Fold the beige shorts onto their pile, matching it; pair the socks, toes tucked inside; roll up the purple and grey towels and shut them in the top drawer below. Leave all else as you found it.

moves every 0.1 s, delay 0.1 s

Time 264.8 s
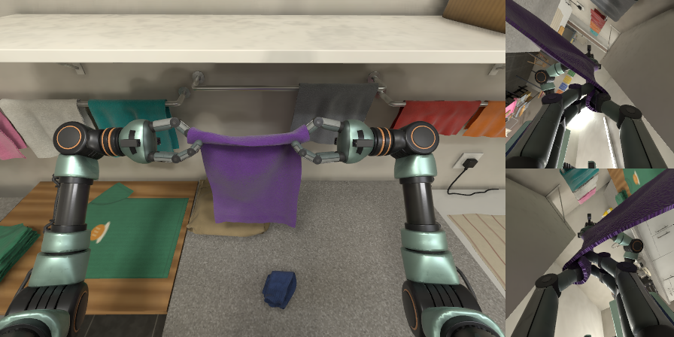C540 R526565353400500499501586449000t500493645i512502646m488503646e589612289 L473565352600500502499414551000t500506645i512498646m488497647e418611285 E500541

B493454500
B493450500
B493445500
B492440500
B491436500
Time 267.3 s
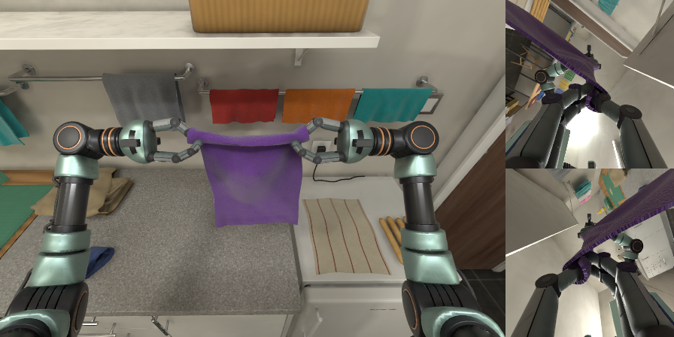C540 R525566353400500499501586449000t500493645i512502646m488503646e584612289 L472565352600500502499414551000t500506645i512498646m488497647e413610286 E500541

hold
hold
hold
hold
hold
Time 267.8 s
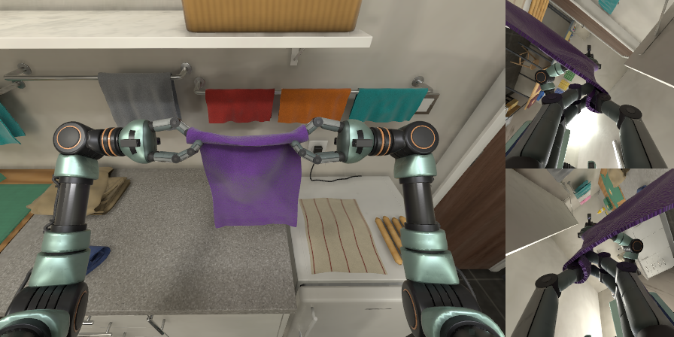C540 R525565353400500499501586449000t500493645i512502646m488503646e586612289 L472565352600500502499414551000t500506645i512498646m488497647e415610285 E500541

hold
hold
hold
hold
hold
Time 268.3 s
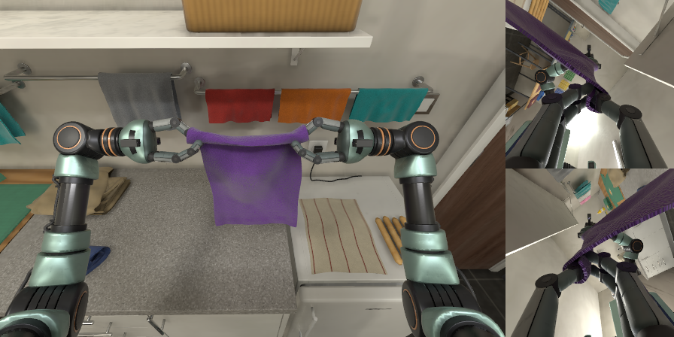C540 R525565353400500499501586449000t500493645i512502646m488503646e585612289 L472565352600500502499414551000t500506645i512498646m488497647e414611285 E500541

hold
hold
hold
hold
hold
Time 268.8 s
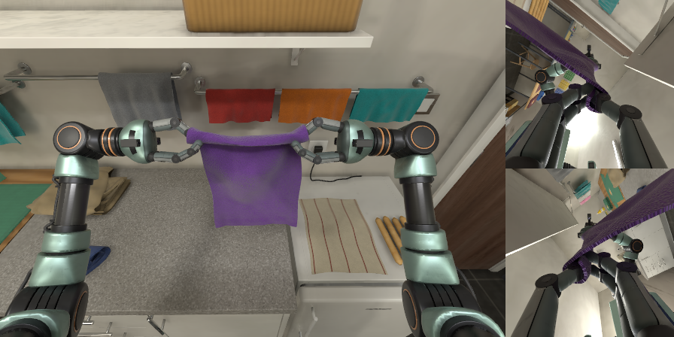C540 R525565353400500499501586449000t500493645i512502646m488503646e585612289 L472565352600500502499414551000t500506645i512498646m488497647e414610285 E500541

hold
hold
R500500499508500500500 L500500498508500500500
R500501499516500500500 L500501498516500500500
R500501499519500500500 L500501498519500501500
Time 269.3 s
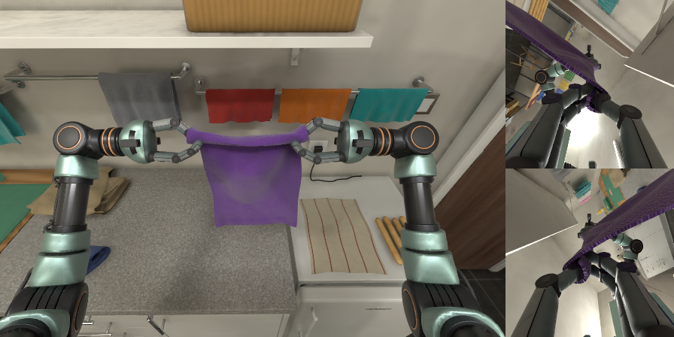C540 R525566353400500499501589455000t500493645i512502646m488503646e585612289 L472566352600500502499411545000t500506645i512498646m488497647e414611285 E500541

R500501498519500500500 L500501499519500501500
R500501498519500501500 L500501499520500500500
R501501498520500501500 L500501498520500500500
R501501499520500500500 L500501498519500500500
R500501499519500500500 L500501498519500500500
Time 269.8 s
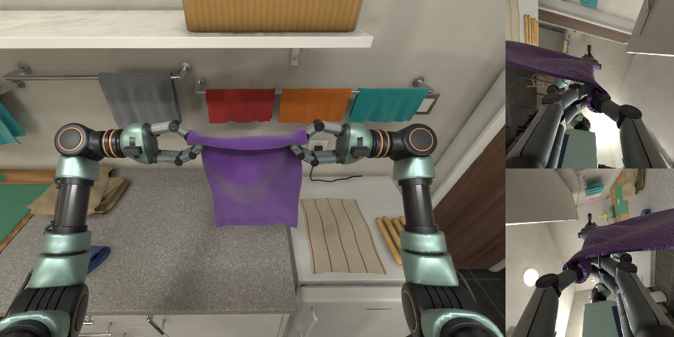C540 R525567353400500499500599488000t500493644i512502646m488503646e585612288 L472567352600500502500401512000t500506645i512498646m488497647e414611285 E500541

R500501498519500500500 L500502499519500500500
R500502498519500500500 L500501499520500500500
R501501498520500500500 L500501499520500500500
R500501499520500500500 L500501498520500500500
R500501499519500500500 L500501498519500500500
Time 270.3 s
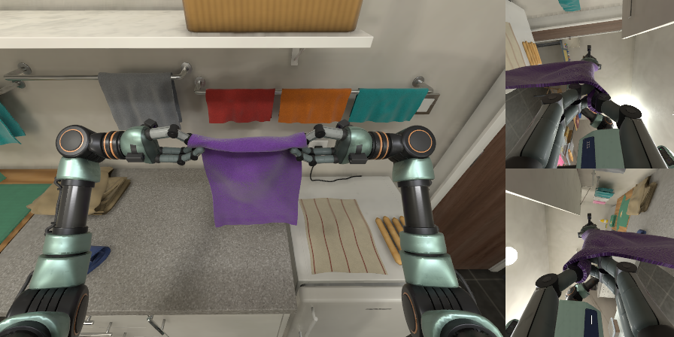C540 R525568353400500498499597523000t500493644i512502646m488503646e585613288 L472568352600500502501403477000t500505645i512498646m488497647e415611284 E500541

R500501499519500500500 L500501498519500500500
R500501498519500500500 L500501498519500500500
R501502498520500500500 L500502498520500500500
R501502498520500500500m500478487 L500501499520500500500
R500501499519500500500 L500501499519500500500
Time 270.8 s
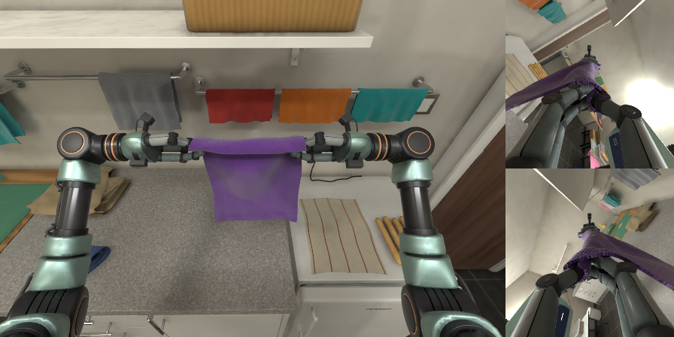C540 R525569353400500498499581558000t500494644i512502646m488502646e585613287 L472569352600500502501418442000t500505645i512498646m488497647e415612284 E500541

R500501499519500500500 L500501499519500500500
R500501499520500500500 L500502498519500500500
R500501498520500500500 L500501498520500500500
R500501498519500500500 L500501498519500500500
R501501498519500500500 L500501499519500500500
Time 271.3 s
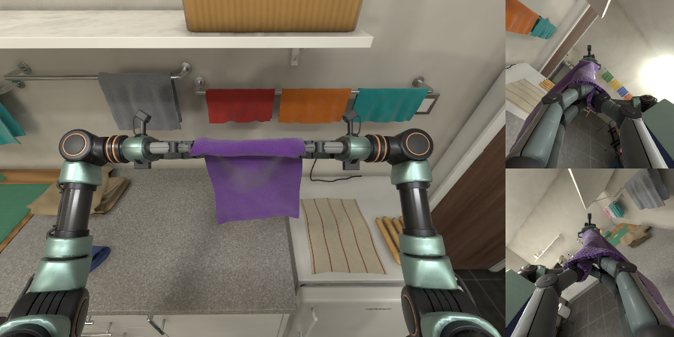C540 R525570353400500498499560580000t500494644i512501646m488502646e585614287 L472570352600500501501440420000t500505645i512498646m488497647e415612283 E500541

R501501499520500501500 L500501499520500500500
R500501499519500501500 L500501499520500500500
R500501498519500500500 L500501498519500500500
R500501498519500500500 L499501498519500500500
R500501498520500500500 L499501498519500500500
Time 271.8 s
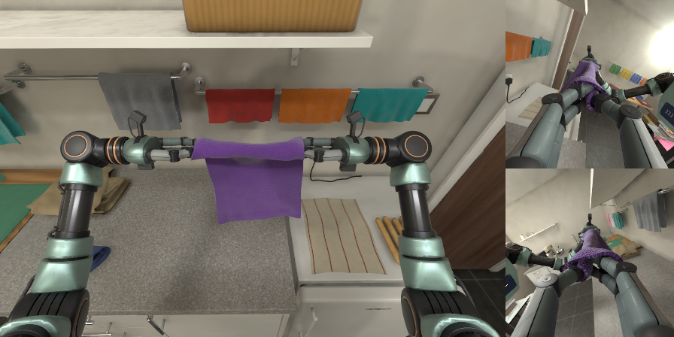C540 R525571353400500498498529596000t500494644i512501646m488502646e585614286 L472571352600500501501471404000t500505645i512498646m488497647e415613283 E500541

R500501499520500500500 L500501499519500500500
R501501499520500500500 L500501499520500500500
R501501499519500500500 L500501499520499500500
R500502498519500500500 L500501498519499500500
R500501498520500500500 L500501498519500500500
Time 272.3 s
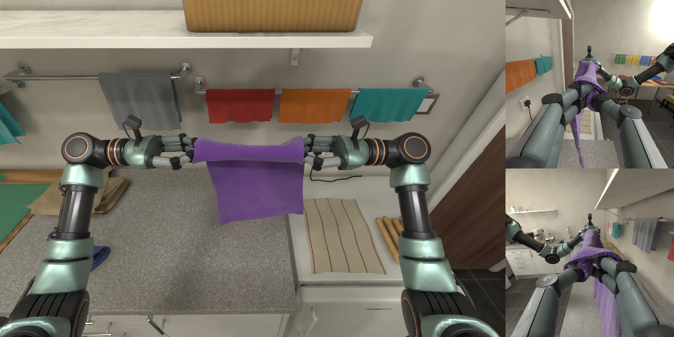C540 R525573353400500498498495600000t500494644i512501646m488502645e585614286 L472572352600500502502506400000t500505645i512498646m488497648e415613282 E500541

R500501498518500500500 L500501498518500501500
R501500499512500500500 L500501498512500500500
hold
L500499499
R500499498
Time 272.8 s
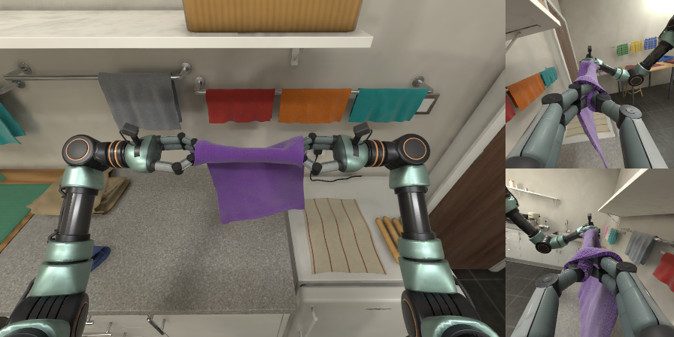C540 R525573353400500498498474597000t500494644i512501646m488502645e585615286 L472573352600500502502526403000t500505645i512498646m488497648e415613282 E500541

hold
hold
hold
hold
hold
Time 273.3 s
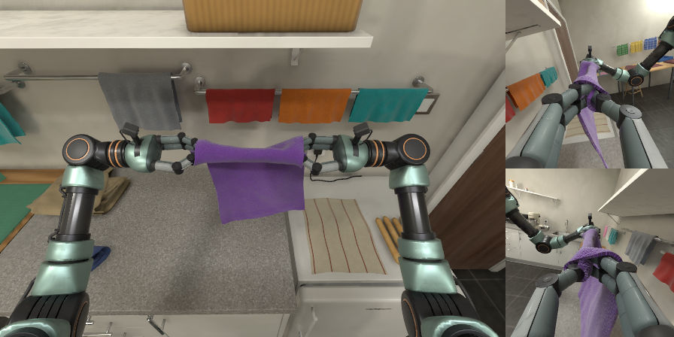C540 R525573353400500498498474597000t500494644i512501646m488502645e585615286 L472573352600500502502525403000t500505645i512498646m488497648e415613282 E500541

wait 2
R500499498501500500500 L500499498502500500500
R500500498502500500500 L500500498509500500500
R500501499503500500500 L500501498516500500500
R501502499503500500500 L500502499519500501500
R501502499504500500500 L500502499519500501500
R500502498504500500500 L500501499520500500500
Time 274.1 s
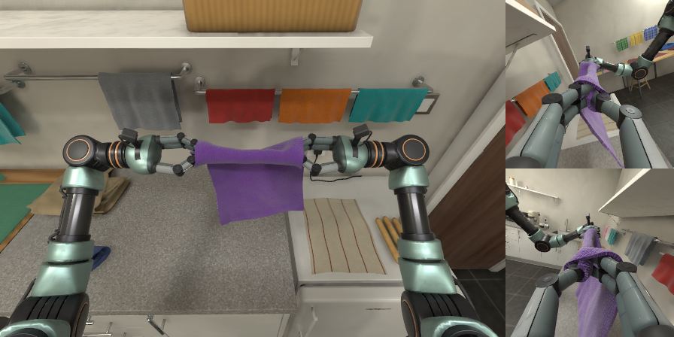C540 R525574353400500498498470595000t500494644i512501646m488502645e585615285 L472574352600501502501549413000t500505645i512498646m488497648e415613282 E500541

R500501498504500500500 L500502498520500500500
R500501498504500500500 L499502498520500500500
R500502499503500500500 L499502498520500500500
R500502499503500500500 L500501499519500500500
R501502498504500500500 L500501499520500500500
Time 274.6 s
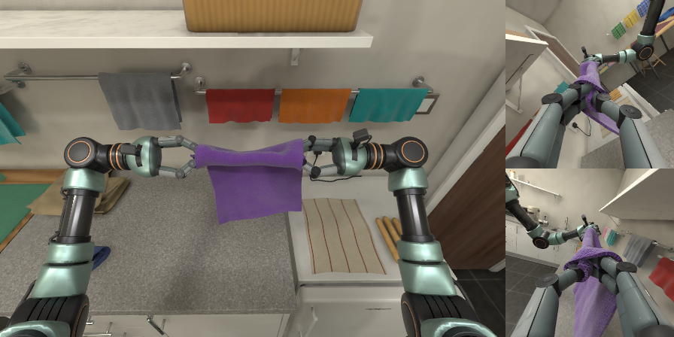C540 R525576353400500498498465594000t500494644i512501646m488502645e585615285 L472576352600500502501576435000t500505645i512498646m488497648e415614281 E500541

R501501498504500500500 L500501498520500500500
R501501498504500500500 L500502498520500500500
R500501499504500500500 L500502498520500500500
R500502499503500500500 L500502499520500500500
R500502499503500500500 L500502499520500500500
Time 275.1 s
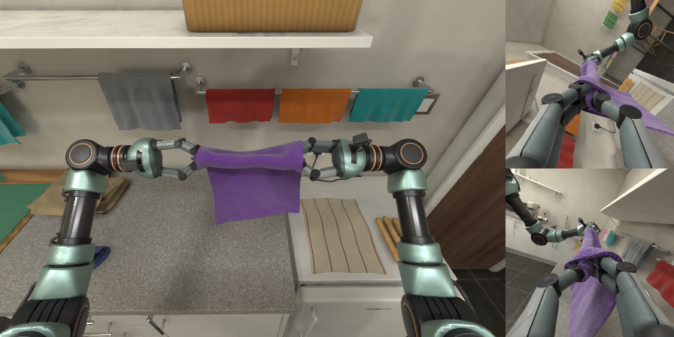C540 R525577353400500498498459591000t500494644i512501646m488502645e584616284 L472577352600500502501593463000t500505645i512498646m488497648e415615281 E500541

R500502498504500500500 L500502499519500500500
R500502498504500500500 L500501498520500500500
R501501498504500500500 L500501498520500500500
R501501499504500500500 L500501498520500500500
R500502499504500500500 L500502498520500501500
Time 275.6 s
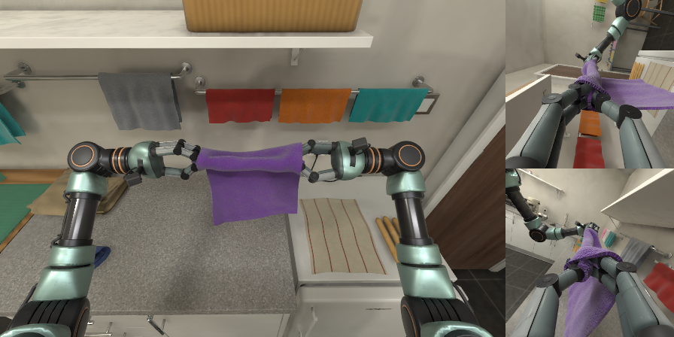C540 R525578353400500498498453588000t500495644i512501646m488502645e585616284 L472578352600500502500600502000t500505645i512498646m488497648e416615280 E500541

R500502499503500501500 L500502499519500501500
R500502498503500501500 L499502499518500500500
R501501498502500500500 L500501498512500500500
L500499498
hold
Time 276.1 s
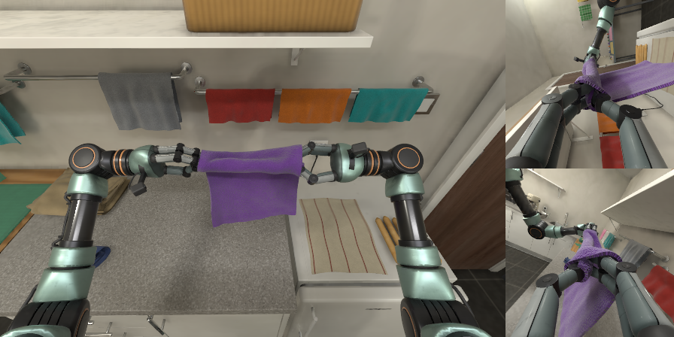C540 R525580353400500498499450587000t500495644i512501646m488501645e584617283 L472580352600500502499597526000t500505645i512498646m488497648e416615280 E500541

hold
hold
hold
R500499499 L499500499
hold
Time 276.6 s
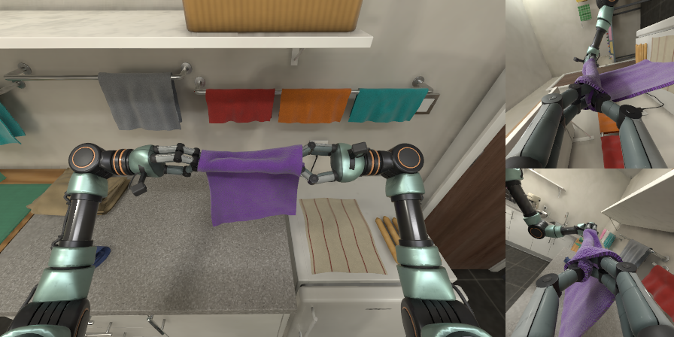C540 R525580353400500498499450587000t500495644i512501646m488501645e584617283 L472579352600500502499597526000t500505645i512498646m488497648e416615280 E500541

R500499499
hold
hold
hold
hold
hold
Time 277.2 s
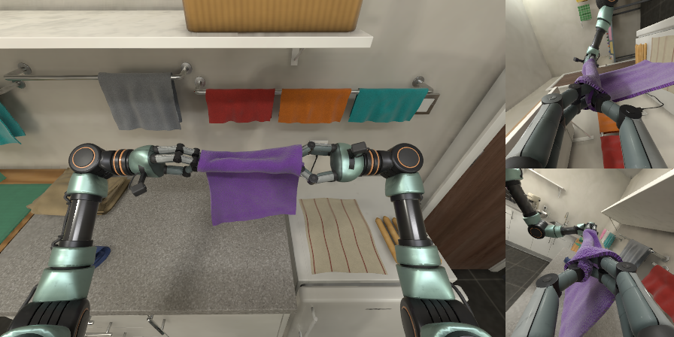C540 R525580353400500498499450587000t500495644i512501646m488501645e584617283 L472580352600500502499597526000t500505645i512498646m488497648e416615280 E500541

R500502497507500500500 L499502497508500500500
R500504496513500500500 L499504496516500500500
R500506495516500500500 L499506496520500500500
R500505496515500500500 L499505496520500500500
R500506496515500500500 L499506495520500500500
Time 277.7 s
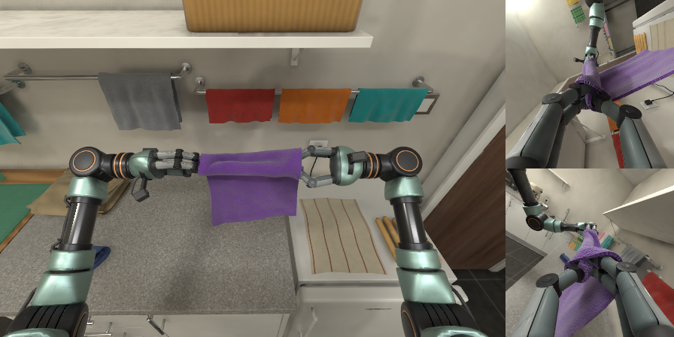C540 R525582352400500499499432574000t500495644i512502646m488501645e584618282 L472582351600500502499585552000t500505645i512498646m488497648e415616278 E500541

R500506496515500500500t500526483 L499506495520500500500
R499506495516500500500 L499506496520500500500
R499505495516500500500 L499505496520500500500
R500505496515500500500 L499506496519500500500
R500506496515500500500 L499506495519500500500
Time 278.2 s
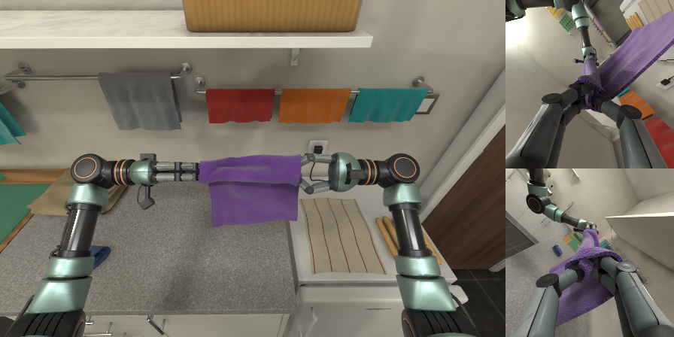C540 R524586351400500499499416555000t500495644i512502646m488501645e584619279 L472586350600500502499565576000t500505645i512498646m488497648e415618276 E500541

R500506496515500500500 L499506496519500501500
R500505495515500500500 L499505496520500501500
R500505496515500500500 L499505496520500500500
R500506496515500500500 L499506495519500500500
R499506496515499500500 L499506495520500500500
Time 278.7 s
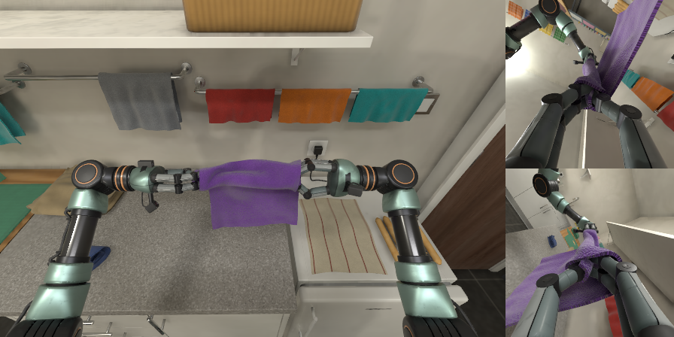C540 R524589349400500499500405530000t500495644i512502646m488501645e584621277 L471589348600500502498534594000t500505645i512498646m488497648e414619273 E500541

R499505495514499500500 L499505496518500500500
R500503497509500500500 L500503497512500500500
hold
R501499499501500500500
hold
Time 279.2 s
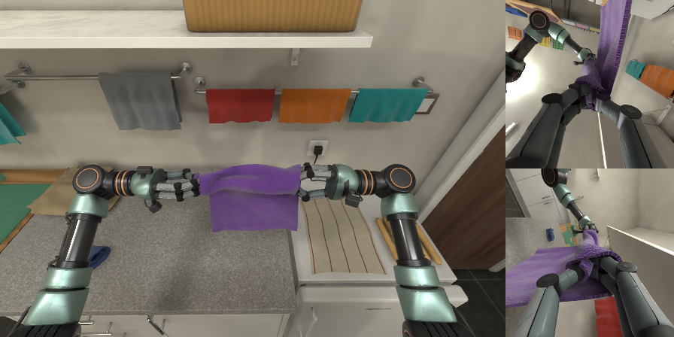C540 R524591348400500498500402517000t500495644i512502646m488501645e584621276 L471591348600500502498517598000t500505645i512498646m488497648e414619272 E500541

hold
hold
hold
hold
hold
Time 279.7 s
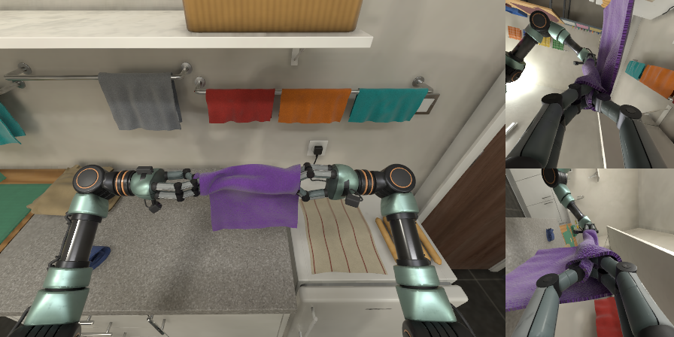C540 R524591348400500498500402517000t500495644i512502646m488501645e584621276 L471591348600500502498517598000t500505645i512498646m488497648e414619272 E500541

hold
hold
hold
hold
hold
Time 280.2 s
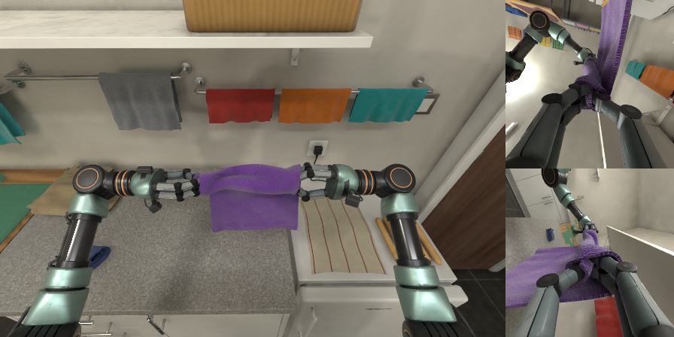C540 R524591348400500498500402517000t500495644i512502646m488501645e584621276 L471591348600500502498517598000t500505645i512498646m488497648e414619272 E500541

hold
hold
hold
hold
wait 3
R499500493 L498500493
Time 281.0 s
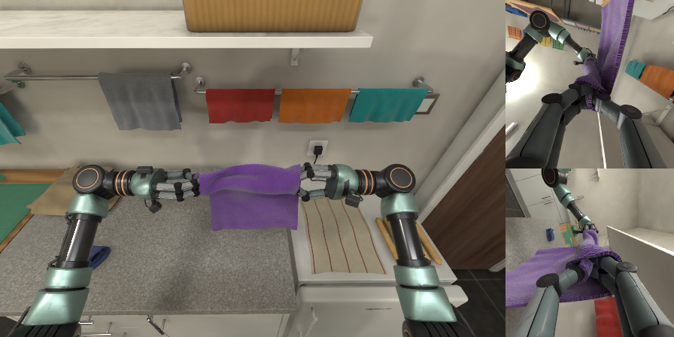C540 R524591348400500498500402517000t500495644i512502646m488501645e584621276 L471591348600500502498518598000t500505645i512498646m488497648e414619272 E500541

R497501486500500500500 L496501487
R494502479499500500500 L493501479
R492502475 L491502475
R492503472499500500500 L491503473
R492503473 L491503473
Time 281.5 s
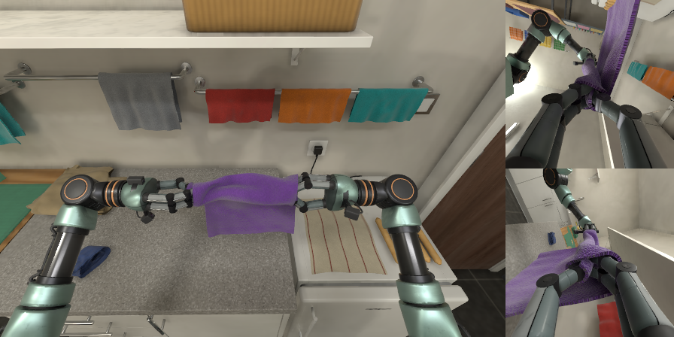C540 R521592339400500499500402519000t500495644i512502646m488501645e584625267 L468592338600500502498517598000t500505645i512498646m488497648e406620262 E500541

R493503474499500500500 L492503474
R493503476 L492503475
R494502480 L494502479
R496501485 L496501485
R499500492 L498500492
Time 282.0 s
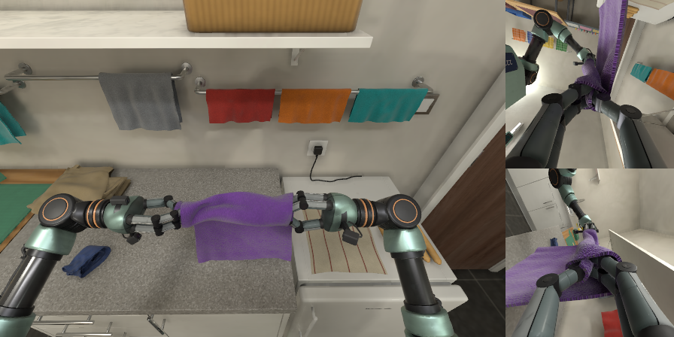C540 R517594328400500499500402520000t500495644i512502646m488500645e584629258 L465594327600500502498517598000t500505645i512498646m488497648e395616250 E500541

R501500497499500500500
hold
hold
hold
L500499498
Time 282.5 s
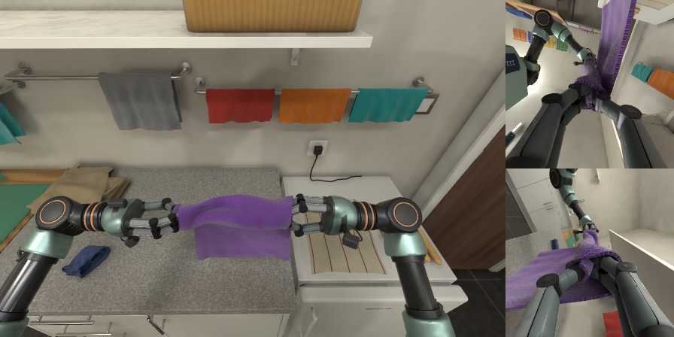C540 R517594327400500499500402521000t500495644i512502646m488500645e584629257 L464594326600500502498517598000t500505645i512498646m488497648e395615249 E500541

hold
hold
R501503499e499504501 L500503499e501505501
R501510499e499511501 L500510499e501511501
R500517499e499518501 L500516499e501518501
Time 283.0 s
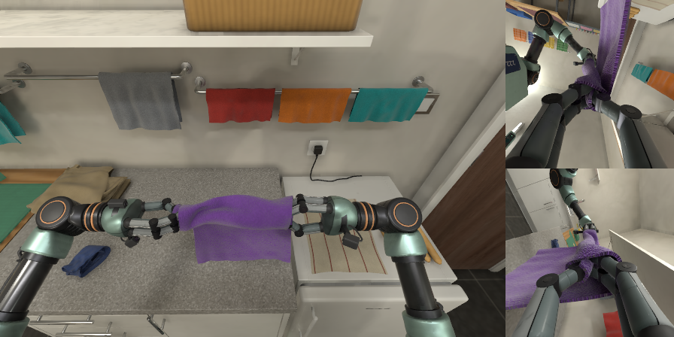C540 R517594327400500499500402521000t500495644i512502646m488500645e584629257 L464594327600500502498517598000t500505645i512498646m488497648e395616250 E500541

R500522499e499521500 L500522499e502522501
R501526499e498522499 L500526499e503524500
R501525499e499522499 L500526498e503524500
R501521498e499521501 L500521498e501522501
R501520498e500522501 L500520498e500522501
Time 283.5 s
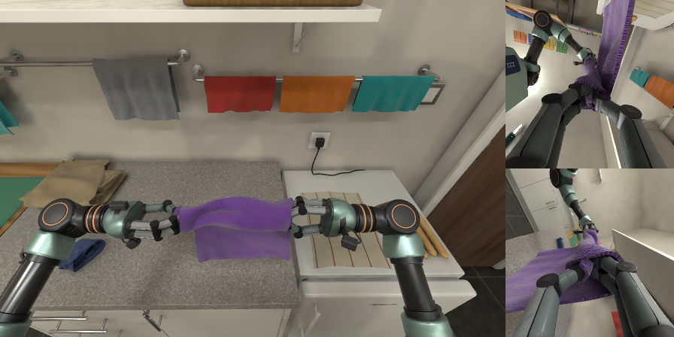C540 R517596327400500499500402521000t500495644i512502646m488500645e584629256 L464596326600500502498518598000t500505645i512498646m488497648e395616249 E500541

R501519499e500521502 L500519499e500522502
R501521499e499522501 L500521499e501523501
R501521499e499522501 L500521499e501523501
R501521499e499522501 L500521499e501522501
R501521499e499522501 L500521498e501522501
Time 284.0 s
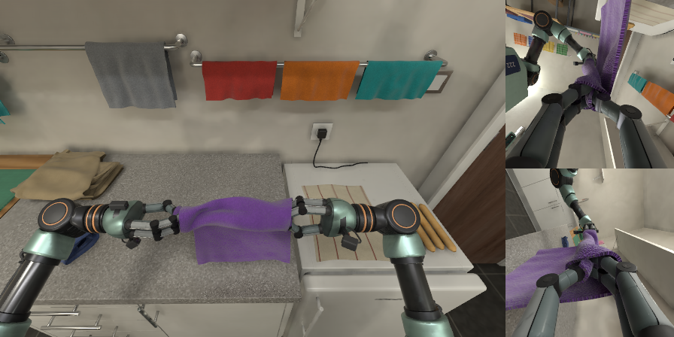C540 R517596327400500499500402521000t500495644i512502646m488500645e584629256 L464596327600500502498517598000t500505645i512498646m488497648e395616249 E500541

R501521498e499522501 L500521498e501522501
R501519498e500521502 L500519499e500521501
R501514499e501520504 L500514499e499520503
R501508499e500514504 L501507499e499513503
hold
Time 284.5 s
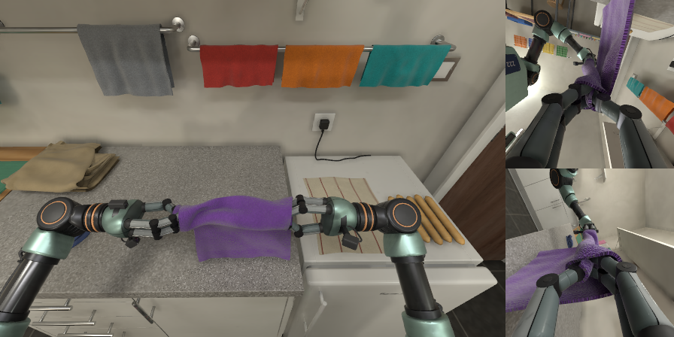C540 R517594327400500499500402521000t500495644i512502646m488500645e584629257 L464594327600500502498518598000t500505645i512498646m488497648e395615250 E500541

L500499498
hold
hold
hold
hold
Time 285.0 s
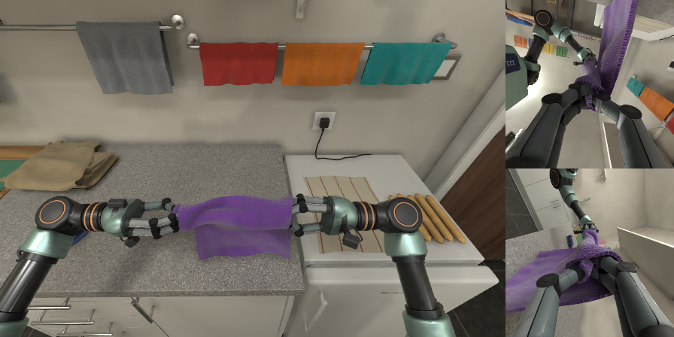C540 R517594327400500499500402521000t500495644i512502646m488500645e584629257 L464594326600500502498517598000t500505645i512498646m488497648e395615250 E500541

hold
R500499499
hold
L500499499
hold
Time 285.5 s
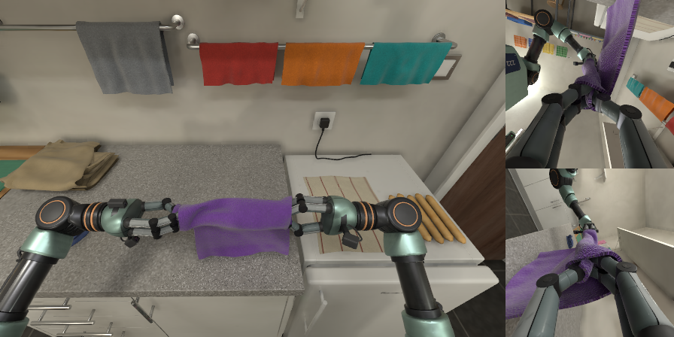C540 R517594327400500499500402521000t500495644i512502646m488500645e584629257 L464594326600500502498517598000t500505645i512498646m488497648e395615250 E500541

R501502499 L500502499
R500506499 L499506500
R499511501 L499511501500500501500
R499515504500499498500 L499515504500500503500
R500516507501499497500 L500516507500500505500
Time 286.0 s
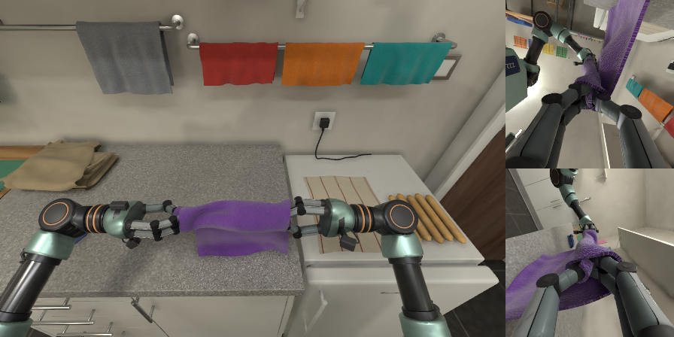C540 R517598328400501498499402521000t500495644i512502646m488500645e582629257 L464598328600502502498518598000t500505645i512498646m488497648e396617250 E500541

R500514511501500496500 L500514511500500505500
R501513513500500496500 L500513513501500505500
R501512513500500496500 L500513514501500505500
R501513513500500496500 L500512513500500506500
R500513513500500496500 L500512513500500507500
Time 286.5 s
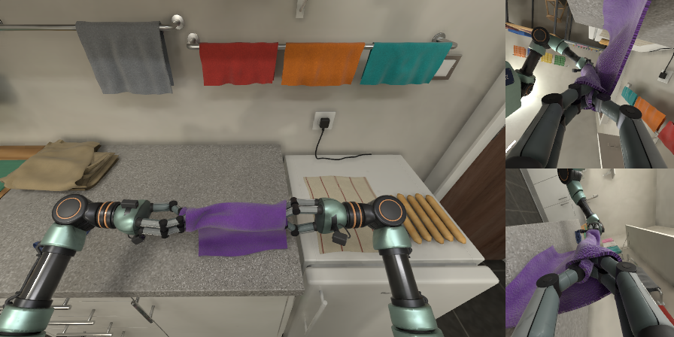C540 R517606335400508498492402521000t500495644i512502646m488501645e579629261 L464606335599511501497518598000t500505645i512498646m488497648e403620256 E500541

R500513513500500495500 L501512512500500508500
R501513513501501495500 L500513513500500509500
R501513513501501495500 L500513513500500508500
R501513512500500495500 L500513513501500508500
R501513512500500495500 L501513512501500508500
